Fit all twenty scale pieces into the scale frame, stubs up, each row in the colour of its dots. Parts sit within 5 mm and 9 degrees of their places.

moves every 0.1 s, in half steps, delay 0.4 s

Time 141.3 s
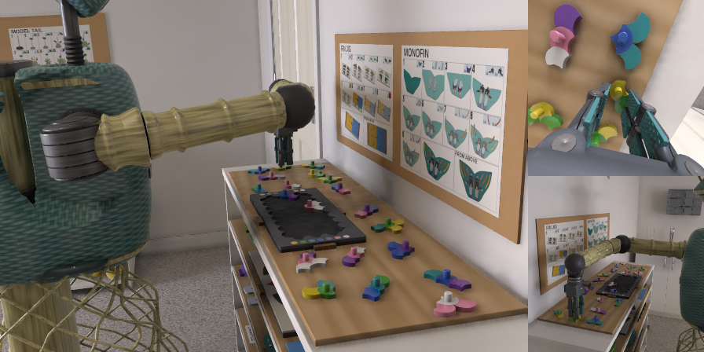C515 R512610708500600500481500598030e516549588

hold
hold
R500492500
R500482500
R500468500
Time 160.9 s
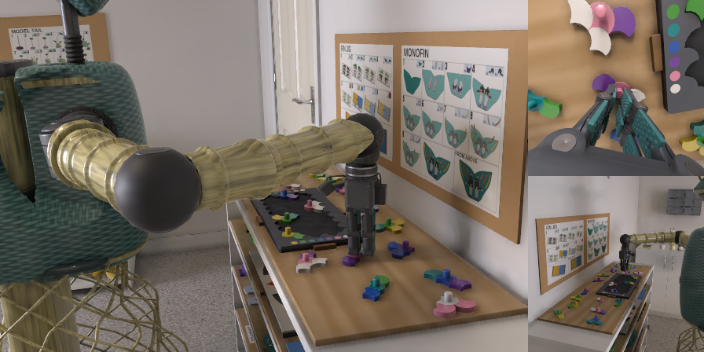C515 R546612511500600500531500595012e463552424

R495458517
R491462539e521490514
R483474576500502500500e539492525
R475484609500504500500e559490541
R469492622e569484552
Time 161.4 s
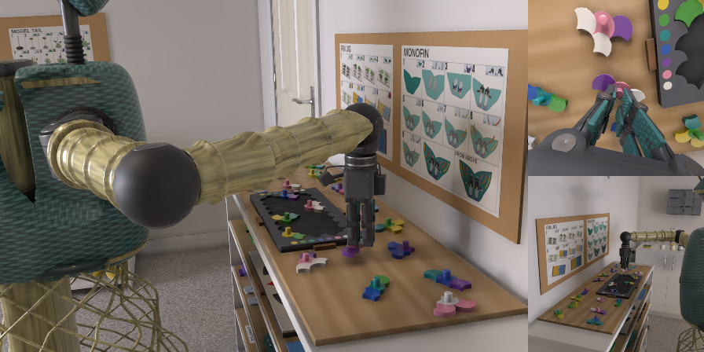C515 R546606511500600500531500595012e463551424

R469494622500504500500e568486554
R469494620502504501500e570484563
R471498623502504501500e572484569
R471500623502504501500e573488576
R469500622502504501500e573490584
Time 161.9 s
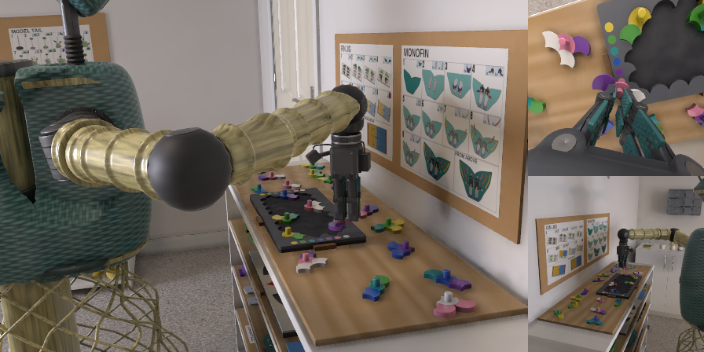C515 R541600533500600499533501594012e475547433

R469502620502504501500e570490587
R469506620500504500500e568492593
R469506620e565492598
R471508614502504501500e556492598
R479508584e537496568
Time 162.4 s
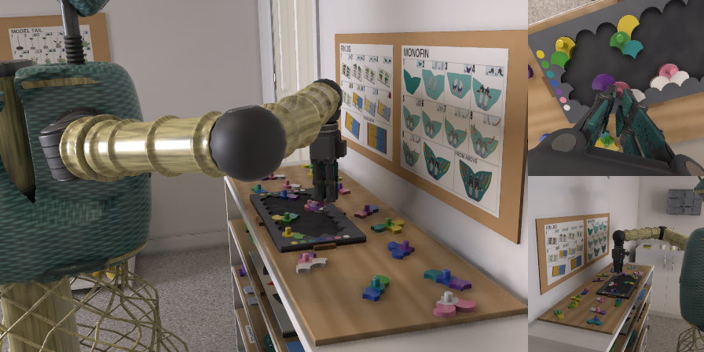C515 R533599567500600500537500593012e496543453

R490512545e520502541
R496520515e507508512
R499526504e502516499
R500518500
R500506500
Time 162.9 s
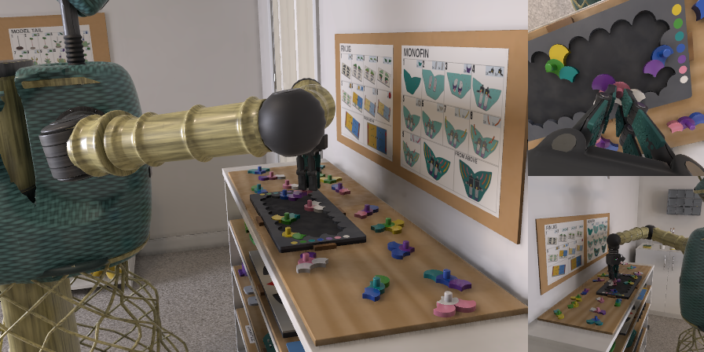C515 R525601596499600499540501592012e512541478

hold
hold
hold
hold
R501500498
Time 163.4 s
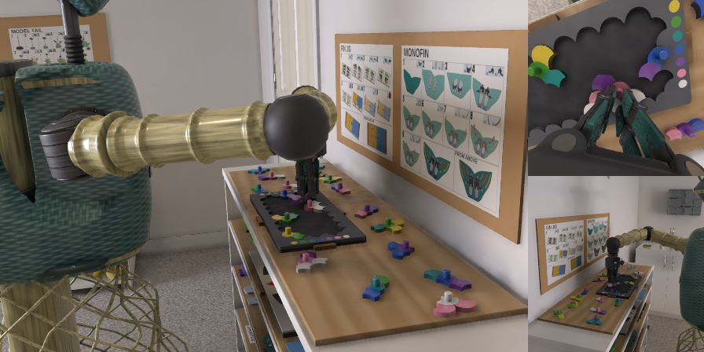C515 R525606599499600500540500592012e513543479

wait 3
R499502502
R499508502500496500500
R499510502
R500510500
R498508499
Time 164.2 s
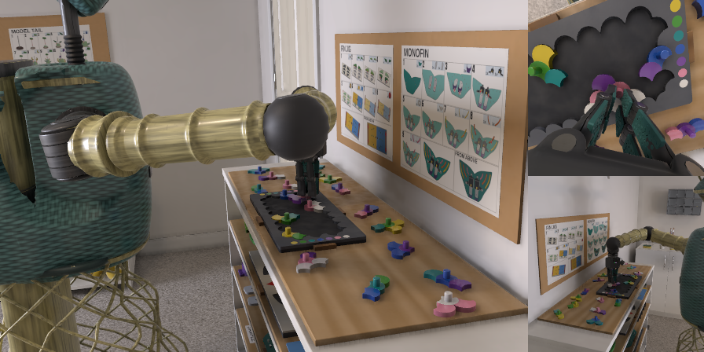C515 R525606598500600500540500592012e513543479

R498508499
R502506501
R506504502
R510502503500502500500
R508502502
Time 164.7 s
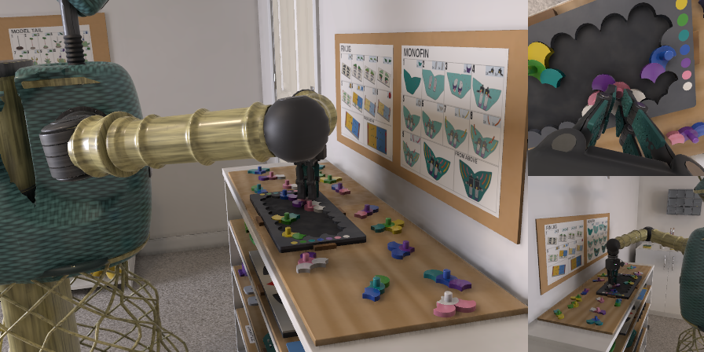C515 R525608598500600500538500592012e513544479

R504504501501502498500
hold
hold
hold
R500500500500500500510
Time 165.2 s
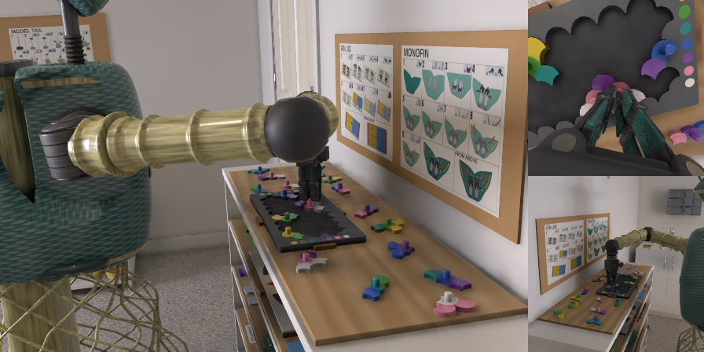C515 R527610599500600500539500592012e513544480

R500500500500500500506e501508498
hold
hold
R499496502
R499490502
R500480500
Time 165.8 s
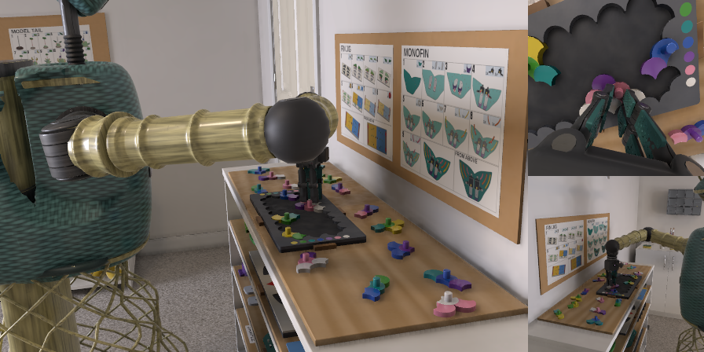C515 R527610598500600500540499592019e513545479

R500472500
R502468509500502500512e503488513
R507470527
R520476555499506502500
R532484587498512501500e535488592
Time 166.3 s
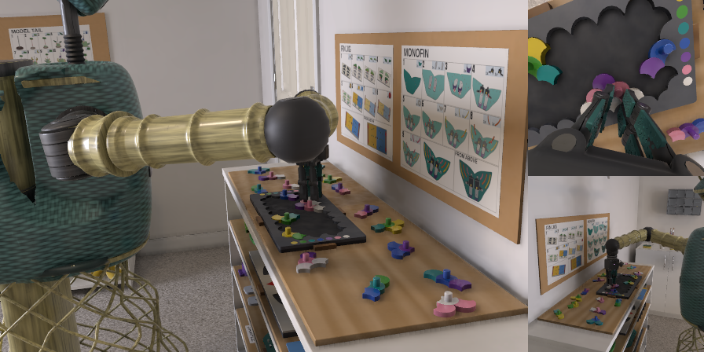C515 R527608598500600500540499592018e513544479

R541492610498514499500e539496610
R542498619501514498500e535498617
R541500617501514498500e527496613
R541502617501514498500e522498618
R543508617502514499500e517508614
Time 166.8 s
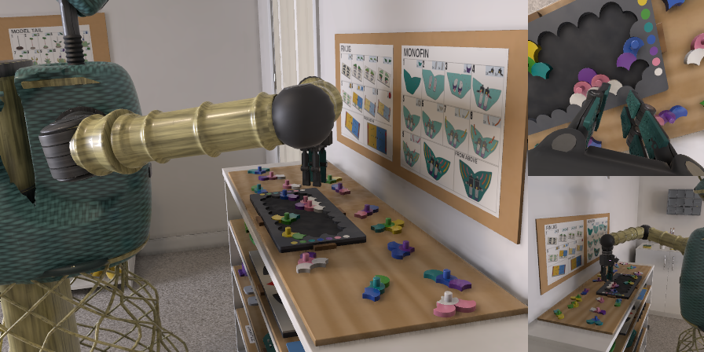C515 R531601610499600500545501589030e518540491

R543518617502514499500e511512613
R536524597501512498500e505514595
R521528560501508496500e503518559
R509524527e501514525
R504512507
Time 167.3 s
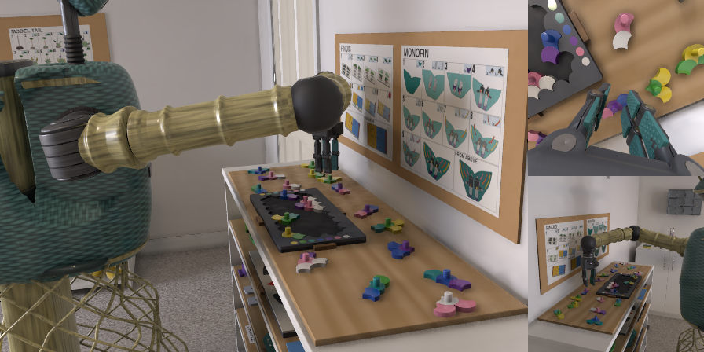C515 R543601642499600499556501583030e525540524

hold
hold
hold
R502510499
R502520499500502500500
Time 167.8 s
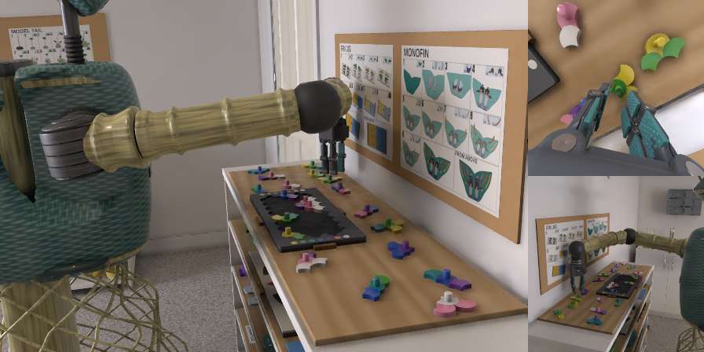C515 R549607657500600500561500579030e526543539

R501524498
R500522500500500500492
R500514500
R500506500500500500471
R500502500
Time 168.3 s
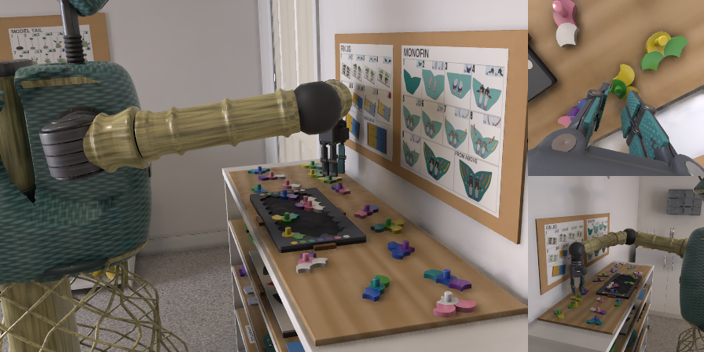C515 R549608657500600500561500579030e526544539

hold
hold
hold
R500492500e501506498
R500482500
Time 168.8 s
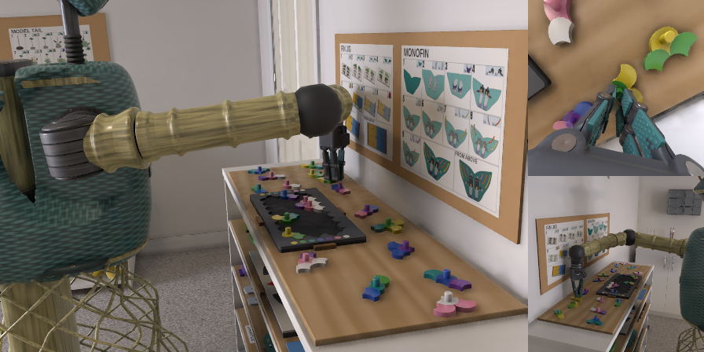C515 R549612656500600500562500579012e526545539

R498470499
R496460499500498500500
R491458487500490500500e498480485
R483462471500478500500e499488466
R468474444499456502500e498492439
R452484419499436502500e496494416
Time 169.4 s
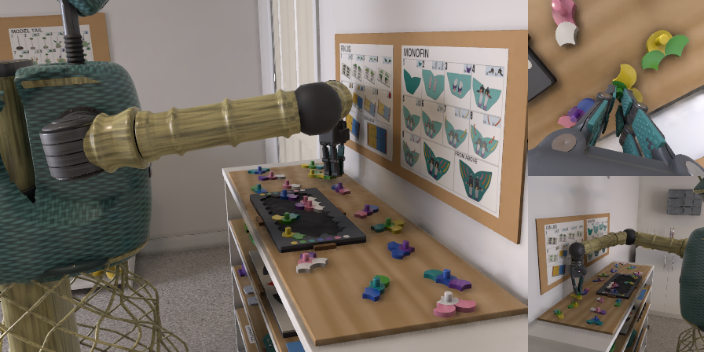C515 R549607656500600500562500579012e526544539

R444492408499428502500e493500405
R445492406499428502500e489504404
R444496408499428502500e485506403
R444498408498428501500e482506406
R442500408498426501500e479510409
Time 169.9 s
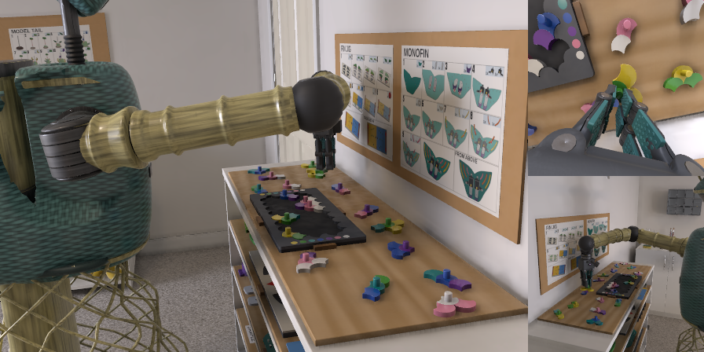C515 R542600645501600500534500594012e525540526

R442502408497426503500e475512408
R444502408497428503500e471512407
R445504406499428502500e465514406
R442508408499428502500e462512411
R445510413498430501500e461514415
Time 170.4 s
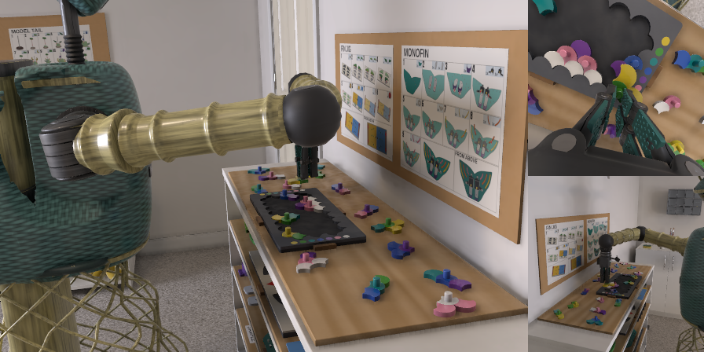C515 R525599617501600501459500591012e521542499

R463510438498450501500e471512440
R480512468499472502500e483510471
R491522487e493512488
R499528498e500518500
R500518500
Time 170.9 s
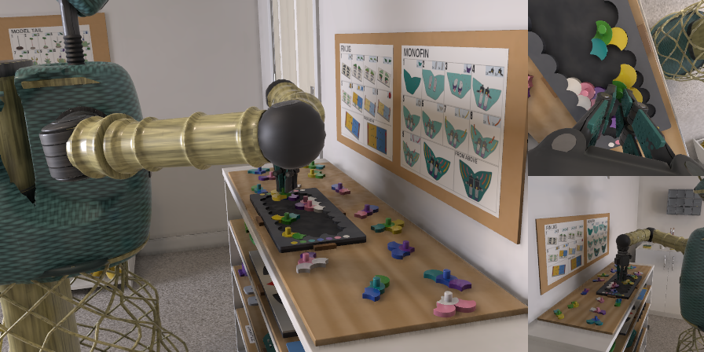C515 R511601595501600501414501552012e511545475

hold
hold
hold
hold
R501504502
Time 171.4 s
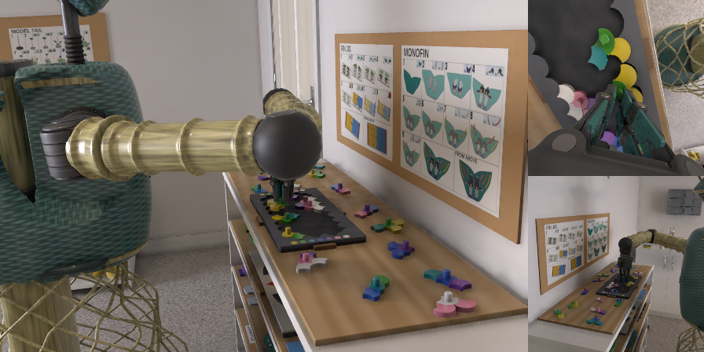C515 R508606590500600500409500541012e509549470

R501510502
R499512502
R500510500
R500506500
R500506500
R496504501
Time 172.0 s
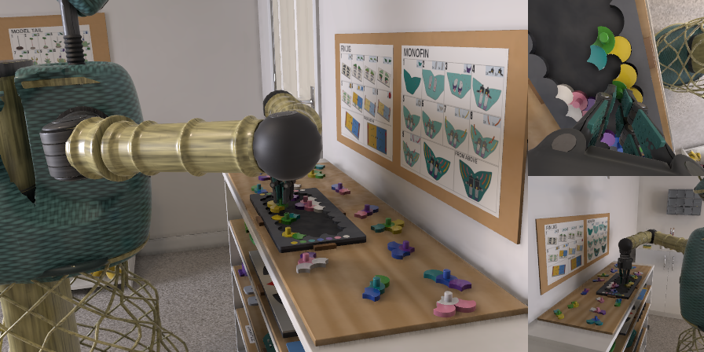C515 R508607590500600500409500541012e509549470

R492502500
R490502499
R494504498
R498504499
hold
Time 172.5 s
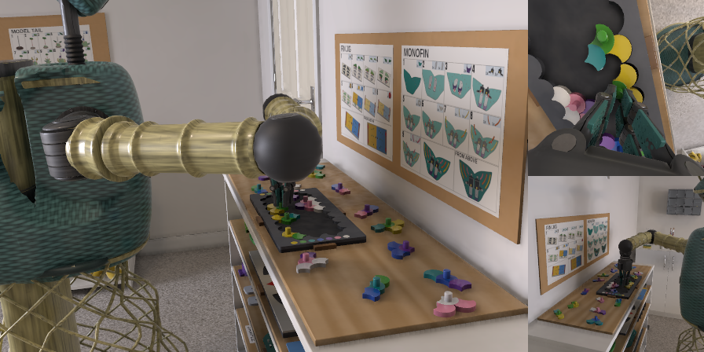C515 R508609590500600500409500541012e509550470

hold
R499500502500500500510
R500500500500500500506
hold
hold
hold
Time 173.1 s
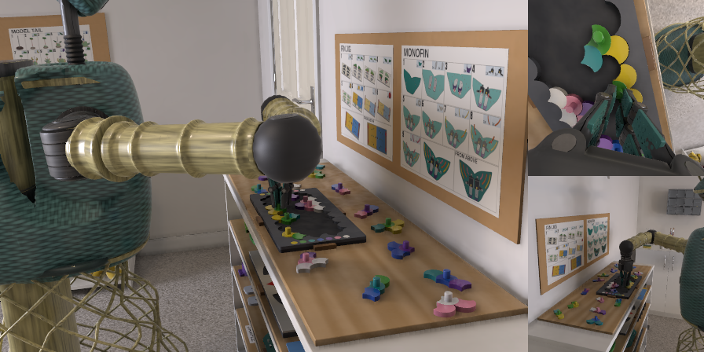C515 R507610590500600500409500541012e509550470

R499494502
R499488502e501498504
R499478502e500494500
R499470502500500500512e499486502
R498468514e507482514
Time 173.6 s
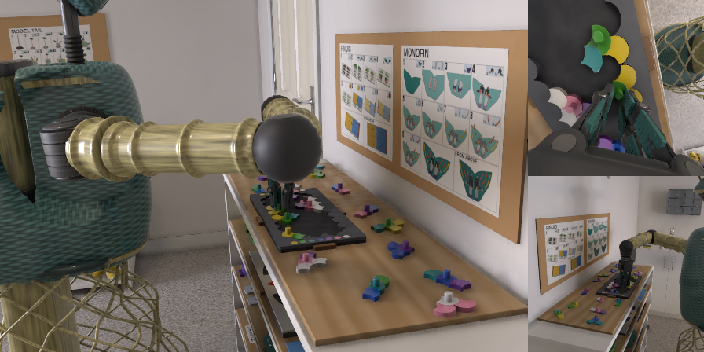C515 R507610590500600500409500541018e508550470

R497472534e518484534
R497480572e536486572
R495486609e551486611
R492490628498502499500e553486633
R490494628e544488634
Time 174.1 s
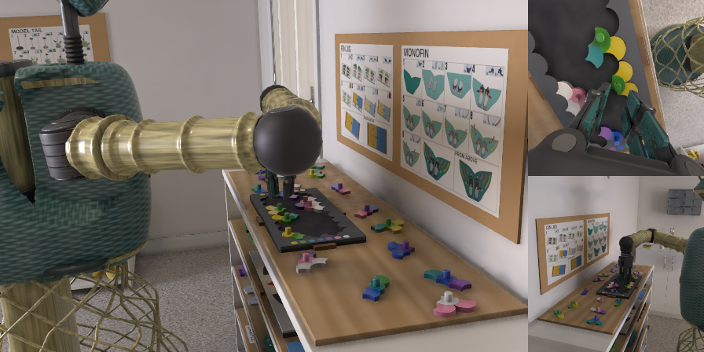C515 R506603592500600501409500541030e509547471

R490494628e535490630
R492498628502502501500e527496630
R492500628e519498627
R492502628502502499500e512500630
R493504626e505502628
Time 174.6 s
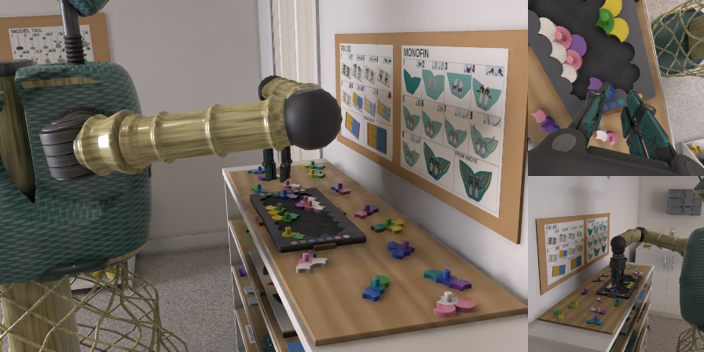C515 R505600619500600499409500542030e521544500

R492506628502502499500e498500624
R492512628e491504624
R493520625e487510619
R493526594502502499500e488518592
R496530553
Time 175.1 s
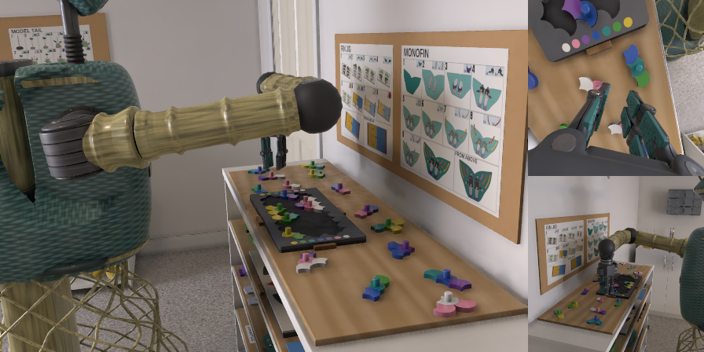C515 R503600658500600499410500543030e526543537

R501520521
hold
hold
hold
R502510499
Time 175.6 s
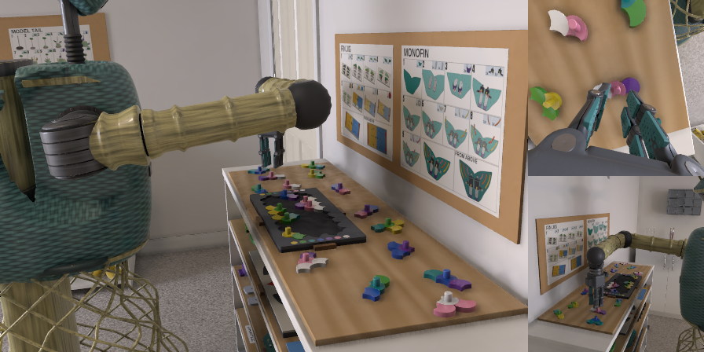C515 R502606682500600499410500544030e523545564

R504520501
R502524501
R500522500500500500492e500514500
R500514500e501514498
R500506500500500500474e501506498
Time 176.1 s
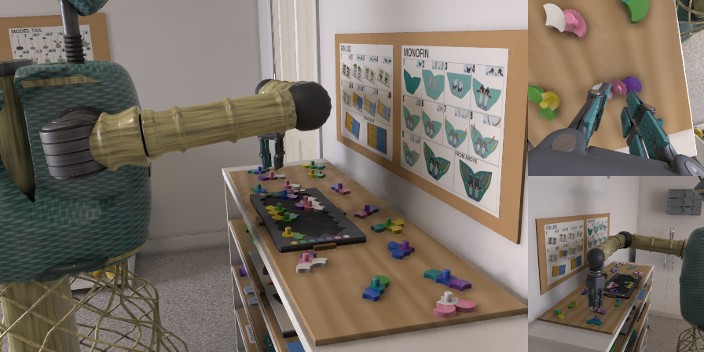C515 R502608682500600500410500544030e523546564

Re501500498
hold
hold
R500500500
R500492500
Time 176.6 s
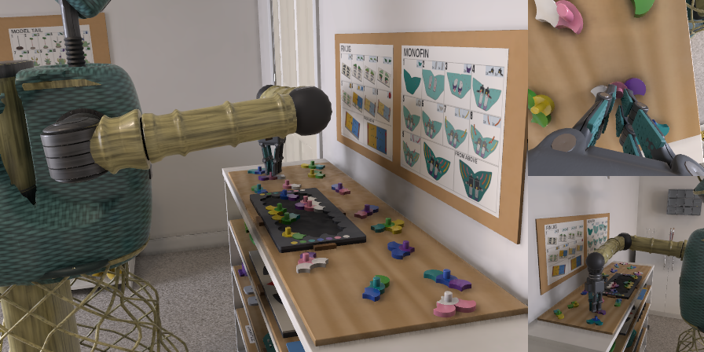C515 R502612682500600500410500544012e523549564

R500482500
R500470500e499488502
R501462498e500486500
R505460483500502500500e502480484
R510464461500508500500e505476460
R520474425500514500500e512486426
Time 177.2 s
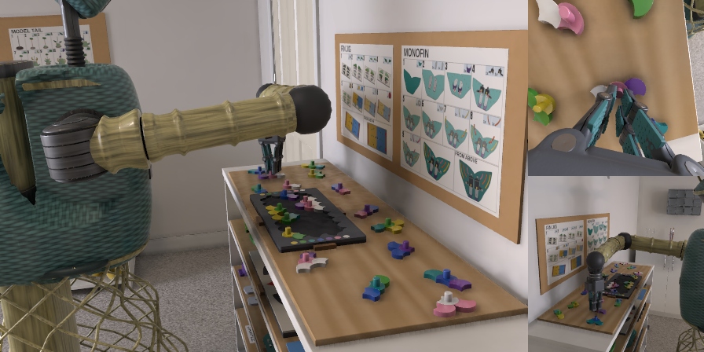C515 R502610682500600500410500544011e523548564

R529484394500520500500e514494394
R532492380499522502500e511494376
R533496376498522501500e504496377
R532494380498522501500e498496377
R531496378498522501500e492500378
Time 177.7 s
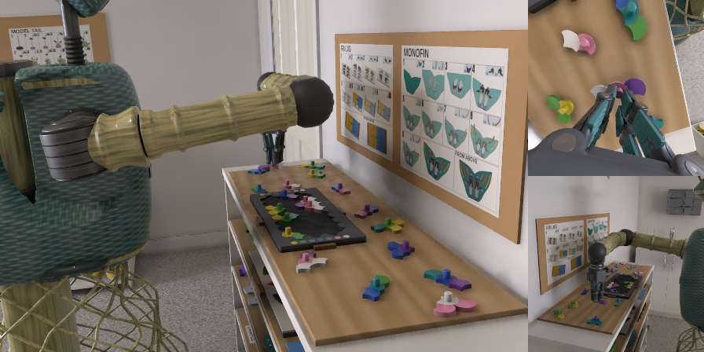C515 R504601676501600500412500548011e525543555

R531498378498522501500e485500378
R533500378498524501500e478498374
R533502378498524501500e472502381
R533504378498522499500e466508379
R533504378498522499500e460506381
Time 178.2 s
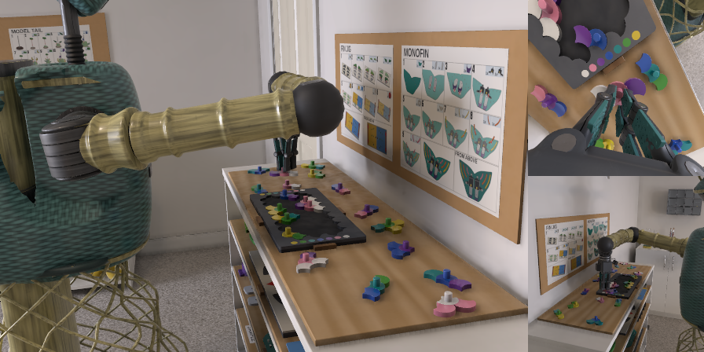C515 R512599644500600501424500565011e525542521

R533506378498524501500e454508386
R532506380498522501500e449510389
R531508386498520499500e447508399
R520510420500516500500e459508429
R512510456e477508463
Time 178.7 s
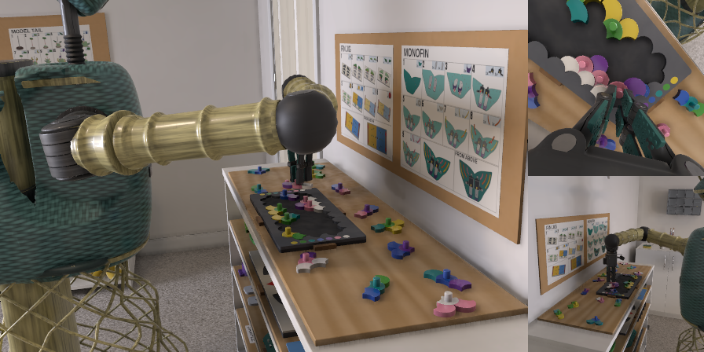C515 R522600607500600501442500581011e516543487

R506520485498504499500e493508488
R501528498498502499500e501512498
R498518499
R500504500
hold
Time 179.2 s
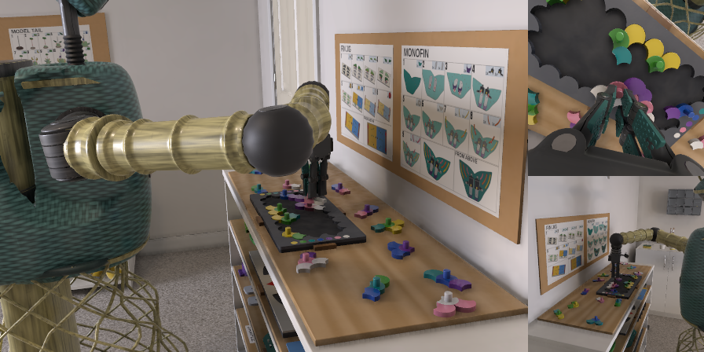C515 R528602582500600501455499589011e505546464

hold
hold
R500500500
R500504500
R499508502
R499510502
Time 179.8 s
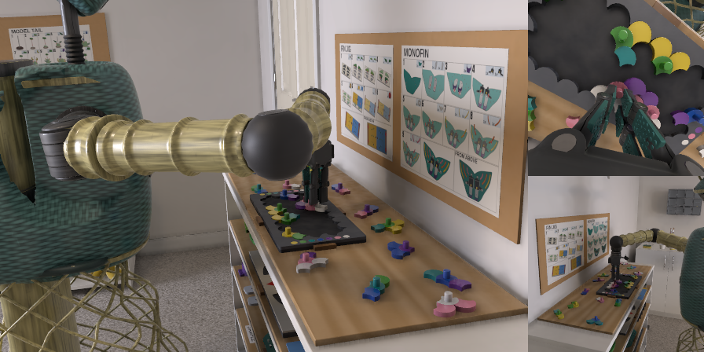C515 R529606581500600500456500590011e505547464

R500510500
R498508499
R499506502
R503504503
R507502504
R509502505
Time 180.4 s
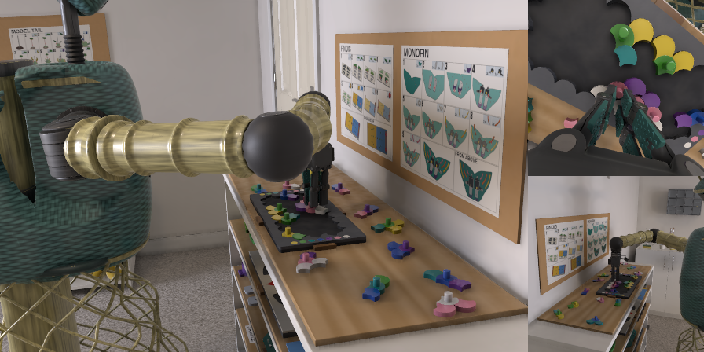C515 R529608582500600500456500590011e505548464

R506504502
R502504501
hold
R499500502
hold
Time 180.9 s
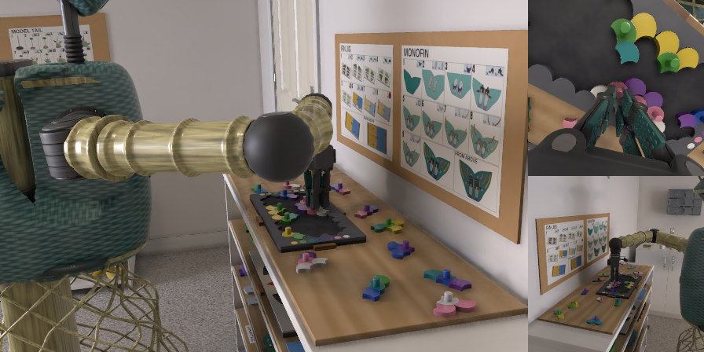C515 R530609582500600500456500590011e505548465

hold
R500500500500500500510
R500500500500500500506
hold
hold
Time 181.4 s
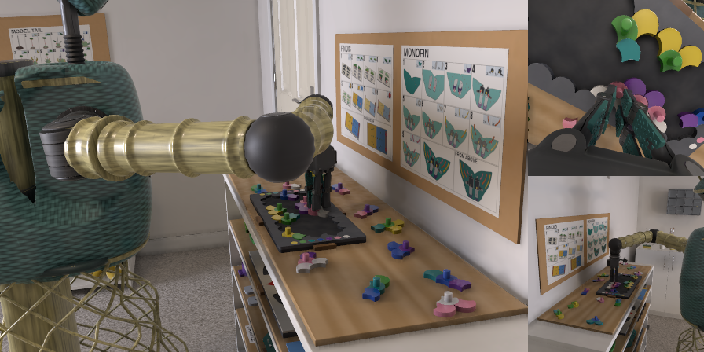C515 R530610582500600500456500590011e505549465

hold
R500494500e500504500
R500486500
R499476502
R501468502500500500512
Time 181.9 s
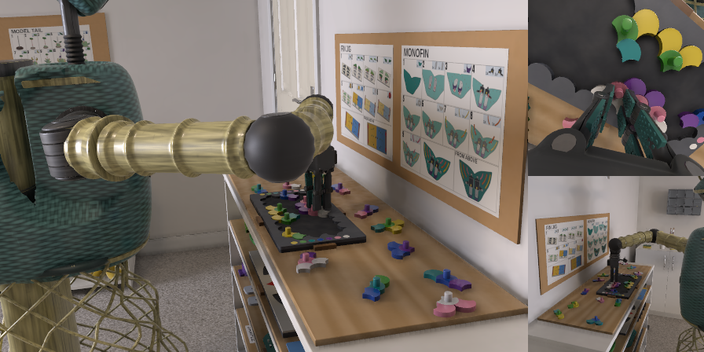C515 R530610582500600500456500590018e505549465

R515468500500506500500
R535474499500518500500e503494505
R571484498500534500500e510500517
R606496500500550500500e517498529
R620506499498556499500e519500530
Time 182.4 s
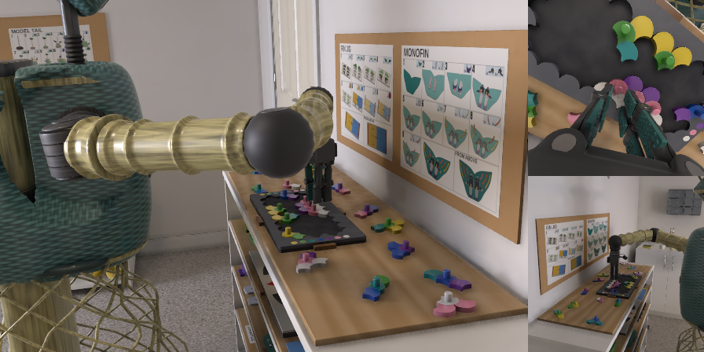C515 R531605582500600500456500590021e505547465

R619514497498556499500e522508535
R587524499501542498500
R548528499501524498500
R519516499499512498500
hold
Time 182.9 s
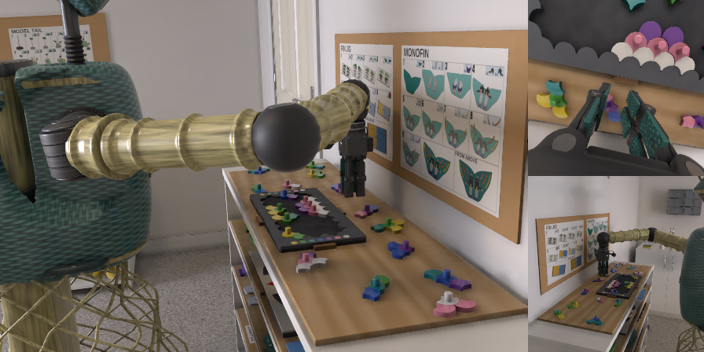C515 R555602581499600500495500600030e508546470

R499500502501500498500
hold
R500502500
R500508500
R500516500
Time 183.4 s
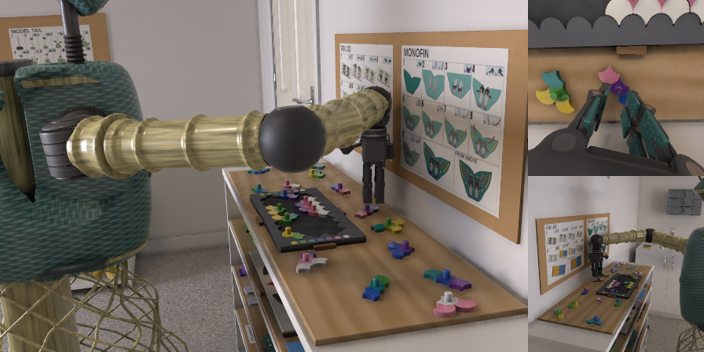C515 R565607581499600500512501599030e511547475

R500522500
R500522500500500500492e499514496
R500514500e499514496
R498508501500500500476
hold
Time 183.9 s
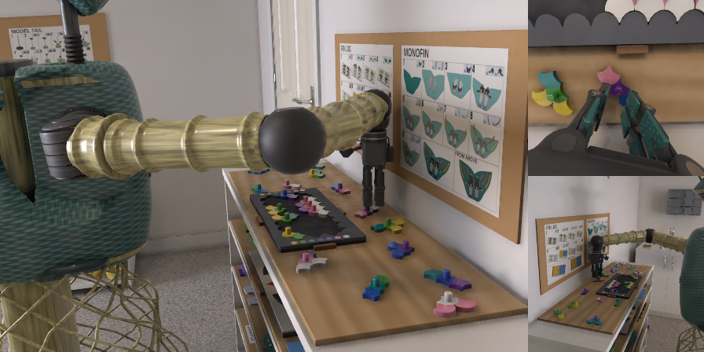C515 R565608581500600500512500599030e511548474

hold
R500500500
hold
R500492500
R500482500
R499470502
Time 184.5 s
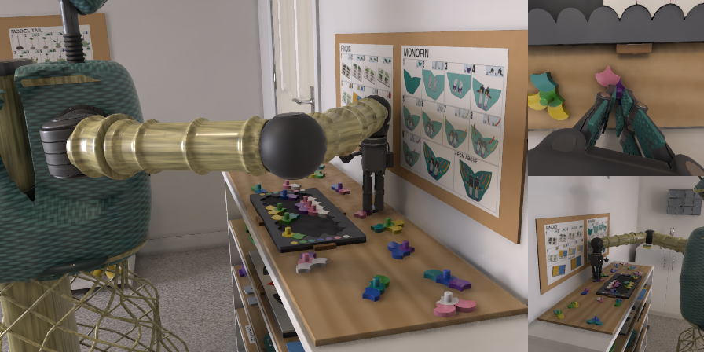C515 R565612581500600500512500599012e511550474

R499460502500498500500
R495460503500490500500e498488499
R488466505500478500500
R477478510500458500500
R464488517500438500500e499496498
R457496520500428500500e501504502
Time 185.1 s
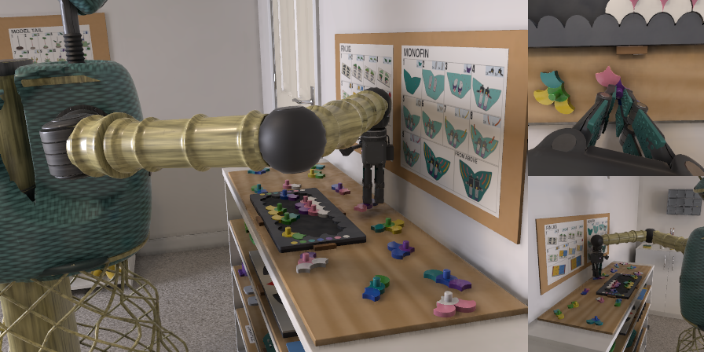C515 R565606581500600500511500599012e511547474

R458496518500426500500e501506502
R460496518499426502500e503504505
R457496520499426502500e503500505
R457496520500426500500e501500502
R458498518500426500500e503504505
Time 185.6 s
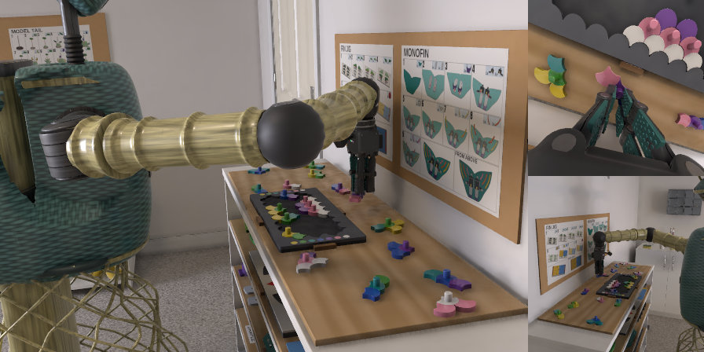C515 R558601584500600500467500594012e510546474

R460498518499426502500e503508503
R460498518501426502500e503504505
R459498520501426502500e503500505
R460498518500428500500e504504507
R460500518500426500500e506508510
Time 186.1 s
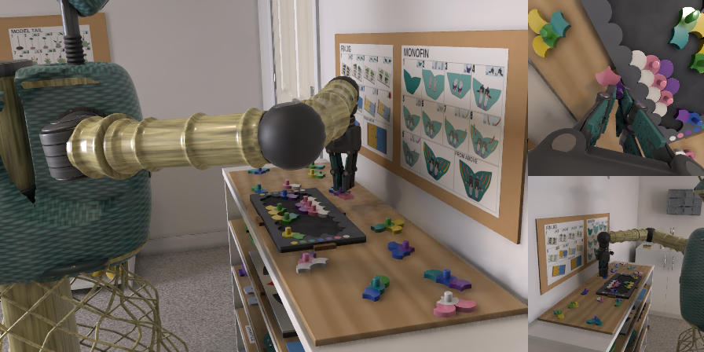C515 R547600589501600500413501550012e511546475

R460502518500426500500e506508510
R457500520500426500500e506504510
R457502520499426502500e506506508
R460502518499428502500e507506512
R460504518500426500500e506502510
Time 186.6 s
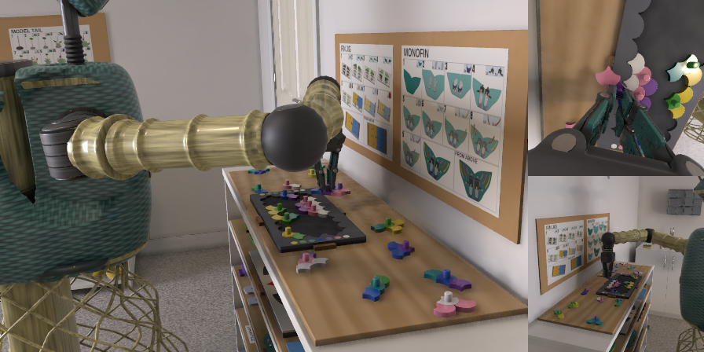C515 R536600594500600500402500481012e512548477

R458504518500426500500e507504514
R458502518499426502500e508508517
R460502518501426502500e507506514
R460504518502428501500e507506514
R470504513500448500500e507508514
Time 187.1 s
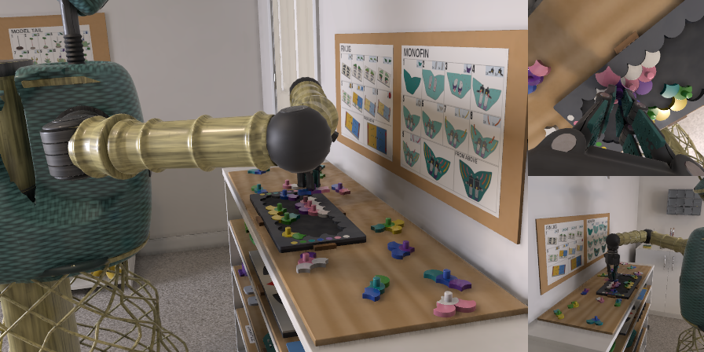C515 R526600599500600500432500427012e514549480

R483506508500472500500
R493518504499488502500
R498526501
R500518500
R500506500
